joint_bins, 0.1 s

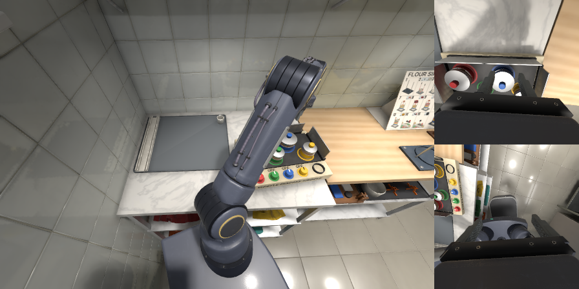R joints -33 16 10 68 -18 109 39, 369 -79 463, 0 0 -100, 0 -100 0, 110. L joints 7 38 -34 65 4 71 40, 516 477 178, 0 0 -100, 96 -28 0, 51. Torso joints 531. Base. Head 68 52. Camera 1 71 718, 23 57 -79, 93 -38 0

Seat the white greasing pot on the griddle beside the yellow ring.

128 128 128 128 128 128 128 255 136 124 128 130 127 128 117 119 128 128 128 128 128 128
